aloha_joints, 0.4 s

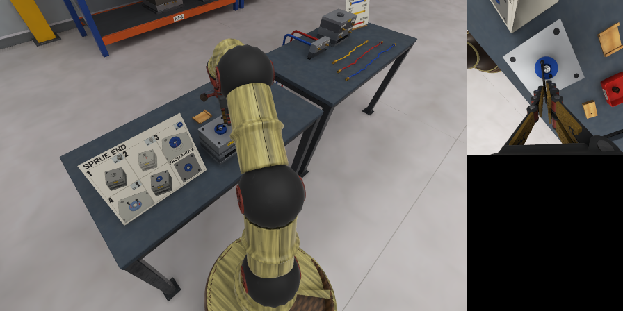R joints 37 23 30 71 -9 55 93, 550 -429 190, -6 -12 -99, 83 -56 2, 5. Torso joints 244. Camera 31 128 909, 41 -46 -79, -75 -66 0
[0.638, 0.397, 0.523, 1.235, -0.162, 0.957, 1.620, 0.04, 0.244]

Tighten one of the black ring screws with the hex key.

[0.637, 0.383, 0.528, 1.251, -0.148, 1.016, 1.966, 0.00, 0.244]
